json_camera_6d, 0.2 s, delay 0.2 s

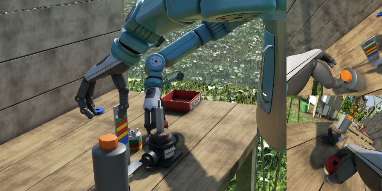R 52 111 1302, 22 96 18, -41 26 -87, 52, tips 15 11 125, 21 79 126, 4 77 125. L -80 36 863, 5 95 29, 95 4 -30, 52, tips 15 -13 124, 21 -80 126, 4 -80 125. Base. Camera 509, -5 -95 -30
{"right": {"position": [0.052, 0.111, 1.302], "rotation": [0.882, -0.119, -0.455, -0.414, 0.262, -0.872], "gripper": 0.052, "thumb": [0.015, 0.011, 0.125], "index": [0.021, 0.079, 0.126], "middle": [0.004, 0.077, 0.125]}, "left": {"position": [-0.080, 0.036, 0.863], "rotation": [0.303, -0.293, 0.907, 0.952, 0.044, -0.303], "gripper": 0.052, "thumb": [0.015, -0.013, 0.124], "index": [0.021, -0.080, 0.126], "middle": [0.004, -0.080, 0.125]}, "base": [0.000, 0.000, 0.000]}

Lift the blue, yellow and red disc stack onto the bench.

{"right": {"position": [0.052, 0.112, 1.302], "rotation": [0.882, -0.120, -0.456, -0.414, 0.267, -0.870], "gripper": 0.061, "thumb": [0.015, 0.007, 0.125], "index": [0.021, 0.083, 0.126], "middle": [0.003, 0.084, 0.126]}, "left": {"position": [-0.080, 0.036, 0.863], "rotation": [0.303, -0.293, 0.907, 0.952, 0.044, -0.303], "gripper": 0.052, "thumb": [0.015, -0.013, 0.124], "index": [0.021, -0.080, 0.126], "middle": [0.004, -0.080, 0.125]}, "base": [0.000, 0.000, 0.000]}
